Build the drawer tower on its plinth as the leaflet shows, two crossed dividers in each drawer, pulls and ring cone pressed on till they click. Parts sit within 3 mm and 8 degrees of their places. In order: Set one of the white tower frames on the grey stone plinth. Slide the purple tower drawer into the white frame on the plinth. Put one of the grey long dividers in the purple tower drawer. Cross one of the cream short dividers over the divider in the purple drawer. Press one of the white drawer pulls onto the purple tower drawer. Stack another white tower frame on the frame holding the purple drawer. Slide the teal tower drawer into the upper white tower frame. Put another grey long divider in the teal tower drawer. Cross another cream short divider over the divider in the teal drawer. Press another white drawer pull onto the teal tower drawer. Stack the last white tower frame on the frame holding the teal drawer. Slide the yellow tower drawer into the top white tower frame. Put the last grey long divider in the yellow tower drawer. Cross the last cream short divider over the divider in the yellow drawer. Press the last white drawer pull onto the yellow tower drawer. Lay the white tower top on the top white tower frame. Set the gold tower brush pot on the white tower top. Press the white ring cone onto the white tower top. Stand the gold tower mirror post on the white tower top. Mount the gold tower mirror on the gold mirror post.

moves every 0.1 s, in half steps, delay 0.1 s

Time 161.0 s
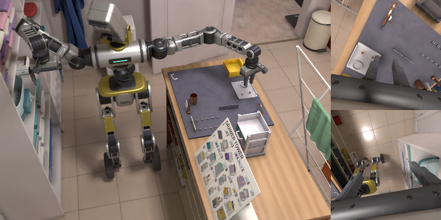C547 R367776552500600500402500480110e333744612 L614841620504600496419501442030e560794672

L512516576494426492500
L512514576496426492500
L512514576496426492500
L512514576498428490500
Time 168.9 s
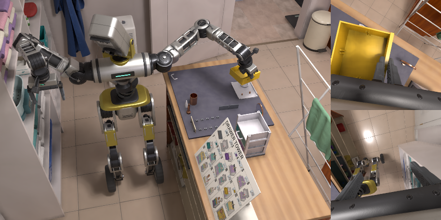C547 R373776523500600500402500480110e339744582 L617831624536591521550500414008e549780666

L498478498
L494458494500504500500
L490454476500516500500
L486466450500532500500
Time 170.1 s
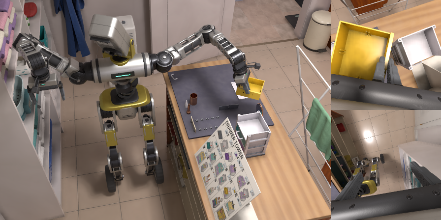C547 R373776523500600500402500480110e339744582 L605822581538591482457499410008e557784658

L464500390500574500500
L464500392500574500500
L464498394500574500500
L466502402500568500500
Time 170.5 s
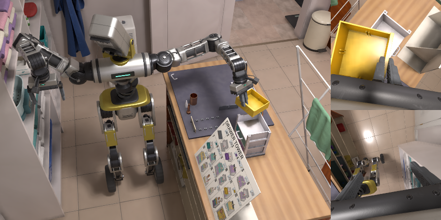C547 R373776523500600500402500480110e339744582 L597822557522591465416499445008e564789646

L474516424500552498500
L482532450500536498500
L492538476500518498500
L498536494
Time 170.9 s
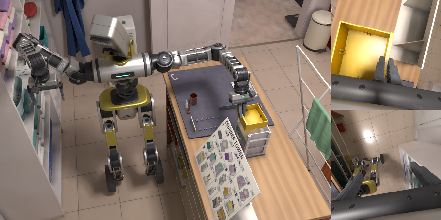C547 R373776523500600500402500480110e339744582 L592827543509591460403499478008e569795633

L500522500500500500500
L500508502
hold
hold
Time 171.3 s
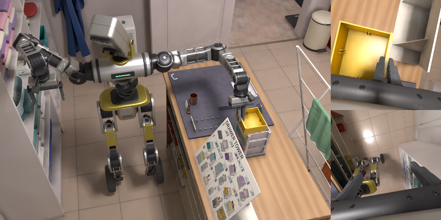C547 R373776523500600500402500480110e339744582 L592831543508591460402499478008e569795633

hold
L500502502498500498500
L498506502
L498510502
L498510502
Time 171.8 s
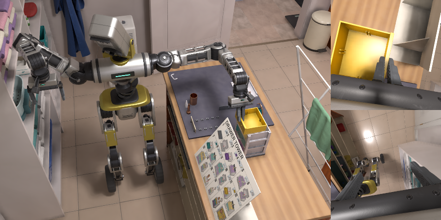C547 R373776523500600500402500480110e339744582 L592832543509591459402500478008e569795634

L500510500
L500510500
hold
hold
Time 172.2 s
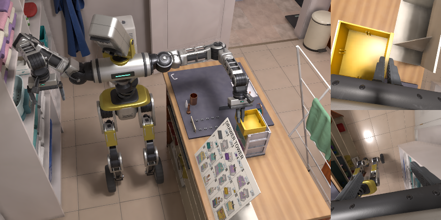C547 R373776523500600500402500480110e339744582 L591835543509591459402500478008e568794635

hold
L500516500
L500532500
L502542500
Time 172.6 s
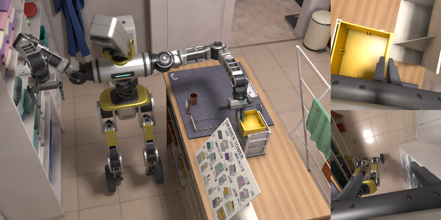C547 R373776523500600500402500480110e339744582 L591837543509591459402500478008e568794635

L504542502
L514530504
L522514506
L524506506
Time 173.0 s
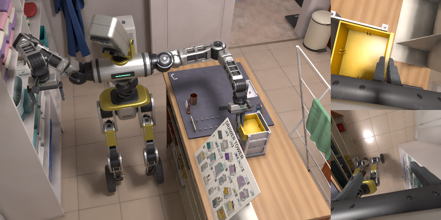C547 R373776523500600500402500480110e339744582 L594844544509591459402500478008e568794636

L520504504
L510500502
hold
hold
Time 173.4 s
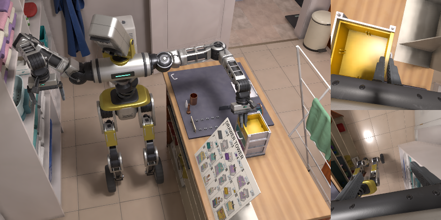C547 R373776523500600500402500480110e339744582 L597845544509591459402500478008e568794635

L500500500500500500512
hold
hold
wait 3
L500480500
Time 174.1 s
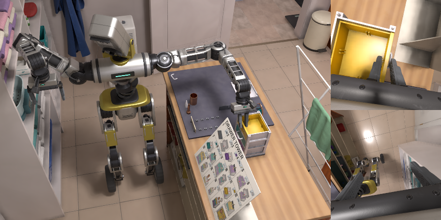C547 R373776523500600500402500480110e339744582 L597845544509591459402500478020e568794635

L502456500
L502432500
L500424504500498500495
L500434518504488502500
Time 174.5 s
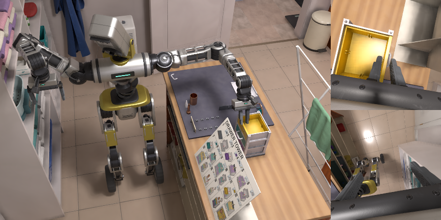C547 R373776523500600500402500480110e339744582 L597837544509591459402500478020e569794635

L498460538508476502500
L496496564510460504500e488486540
L496528588514446506500
L494544600516438510500
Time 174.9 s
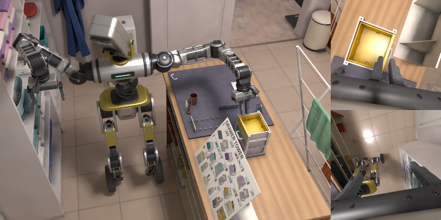C547 R373776523500600500402500480110e339744582 L597828552514593465408500462015e567793638

L492548604516434514500
L490548606514434516500
L490548606512434516500
L488548606512434516500e468476546
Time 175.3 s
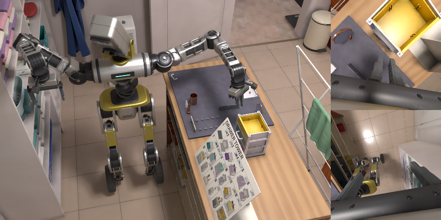C547 R373776523500600500402500480110e339744582 L595838574518597483435499424015e561786651

L486546604510434518500e468484544
L486546602506432520500e466482542
L486548600504434520500
L488552588502442516500
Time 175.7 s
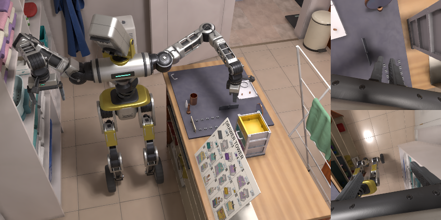C547 R373776523500600500402500480110e339744582 L593848596510599497479499402015e554781661

L490560572500454514500
L494566544500472510500
L498568520500488504500
L500560504500496500500
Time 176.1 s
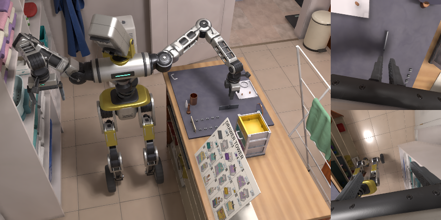C547 R373776523500600500402500480110e339744582 L591860611500600499513499401015e550780665

L500544500
L500522500
L500508500
hold
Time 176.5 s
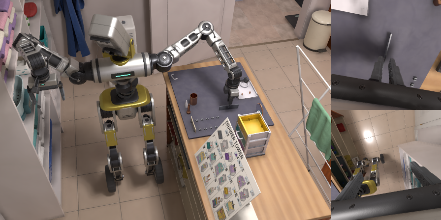C547 R373776523500600500402500480110e339744582 L591870612500600499515500401015e552781663

hold
L500512500
L500526500502500500500
L500538500
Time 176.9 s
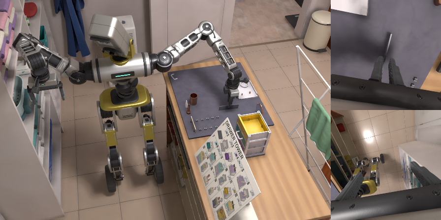C547 R373776523500600500402500480110e339743582 L591871612500600499515499401015e553782663

L500542502e512516490
L500534502
L500522500
L500510498
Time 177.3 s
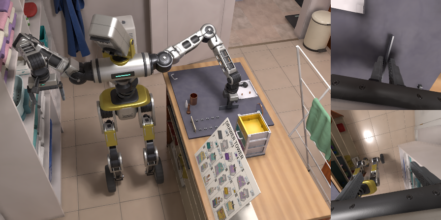C547 R373776523500600500402500480110e339744582 L591879612500600500515500401015e555784661

L500504500
hold
L500500500500500500485
hold
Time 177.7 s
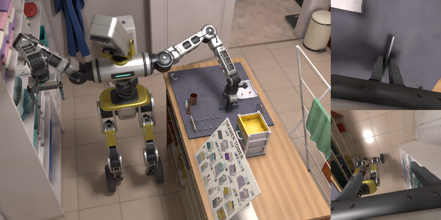C547 R373776523500600500402500480110e339744582 L591881612500600500515500401015e556785660

hold
hold
hold
hold
L500484500
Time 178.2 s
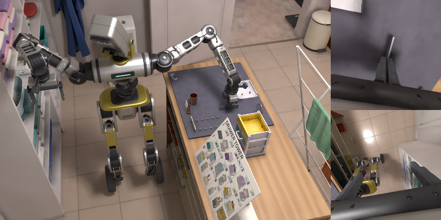C547 R373776523500600500402500480110e339744582 L591881612500600500515500401002e556785660

L500464500
L500446500
L500436500
L500418500
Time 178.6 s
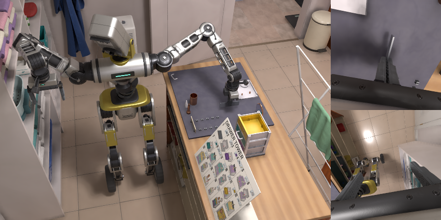C547 R373776523500600500402500480110e339744582 L591872612500600500515500401002e554783662

L502404500
L502398492500506500500e482488514
L506400480500514500500
L514412458500528500500
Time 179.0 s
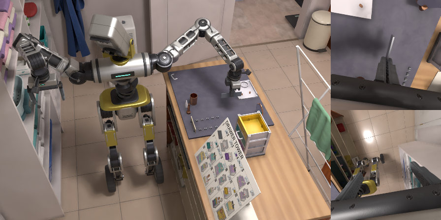C547 R373776523500600500402500480110e339744582 L591852611500600500512500401002e549779666

L522426436500544500500
L526448416500556498500
L530466404500562496500
L532478398498566496500
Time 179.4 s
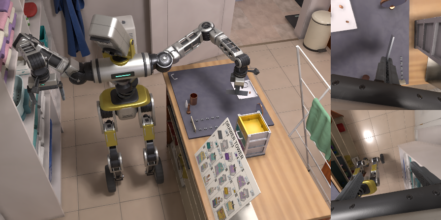C547 R373776523500600500402500480110e339744582 L596838597501600500479500402002e555780660

L532482398498568498500
L532482400498568496500
L534480400498566496500
L532480398496566496500
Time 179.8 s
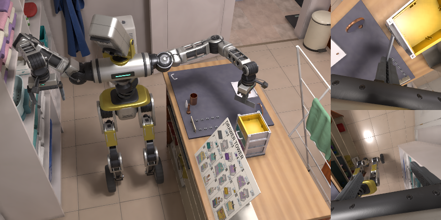C547 R373776523500600500402500480110e339744582 L602833575503600497435500424002e566789642

L532482400496566498500
L530484404496562496500e509550374
L526488414498556496500e497522384
L518504436498542496500
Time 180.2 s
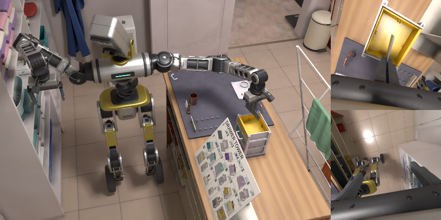C547 R373776523500600500402500480110e339744582 L608830555501600494408498462002e571803616

L512526460498528498500
L508536482
L504534496500504498500
L500520500
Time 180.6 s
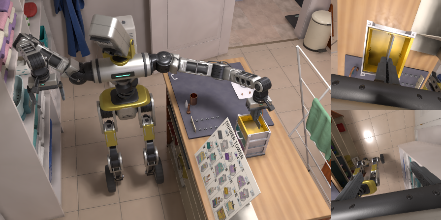C547 R373776523500600500402500480110e339744582 L610835547501600493402499478002e569805605

L500506500
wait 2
L500502500
L500506500
L500510500
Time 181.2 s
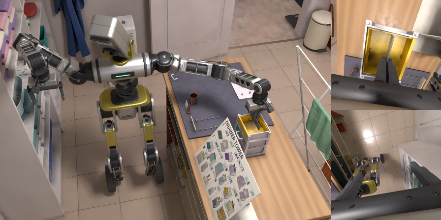C547 R373776523500600500402500480110e339744582 L610837547501600493402500479002e570806606

L500510500500498500500
L500508502
L500508504
L500508504
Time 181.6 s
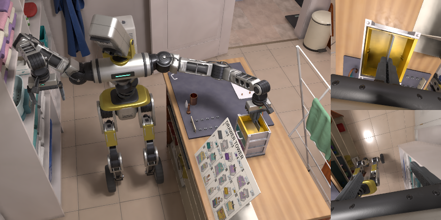C547 R373776523500600500402500480110e339744582 L610839547501600493402500478002e570806607

L498510502
L500510500504500500500
L500508498508500502500
L500508498510500502500
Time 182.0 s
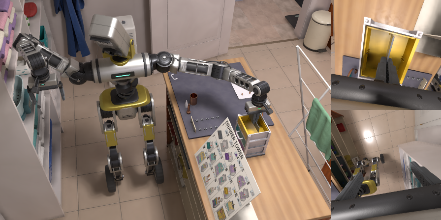C547 R373776523500600500402500480110e339744582 L610841548501600494402500478002e570807607

L500510498508500502500
L500510498506500502500
L500510500
L500510500
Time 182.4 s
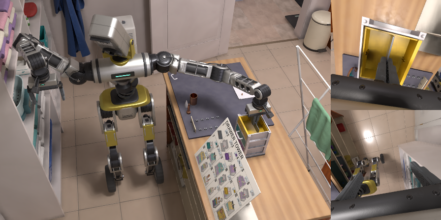C547 R373776523500600500402500480110e339744582 L610843547499600500403499478002e569807603

L500512500
L500512500
L500512500
L500512500
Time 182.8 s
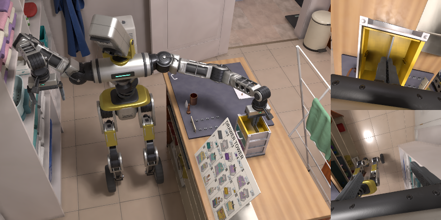C547 R373776523500600500402500480110e339744582 L610845547499600500402499478002e569808603

L500512500
L500512500
L500510500
L500508500
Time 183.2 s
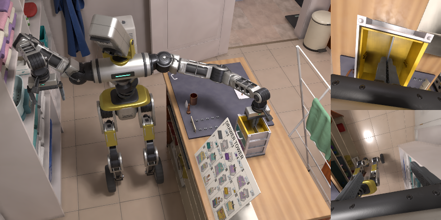C547 R373776523500600500402500480110e339744582 L610848547499600500402499478002e569809604

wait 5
L500502500
hold
hold
L500502500500500500511
hold
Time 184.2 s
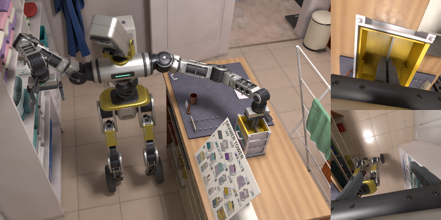C547 R373776523500600500402500480110e339744582 L610849547500600500402500478002e569809604

hold
hold
hold
hold
L500480500
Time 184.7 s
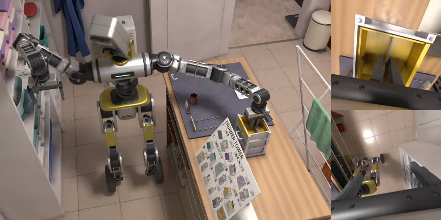C547 R373776523500600500402500480110e339744582 L610849547500600500402500478013e569809604

L500456500
L500432498
L498422500
L490424504
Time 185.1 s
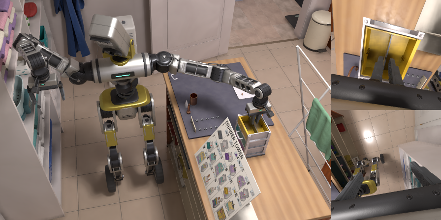C547 R373776523500600500402500480110e339744582 L610838547500600500403500478013e569807602

L478438508e504472512
L454472516
L430508526500500500500
L412530532
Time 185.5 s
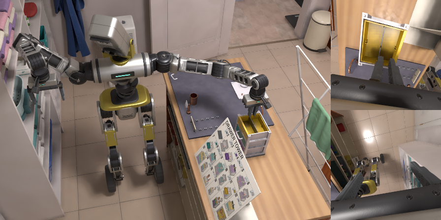C547 R373776523500600500402500480110e339744582 L603829550500600500402500478013e570802605

L404536536
L398540536500502502500
L398540536
L398542536
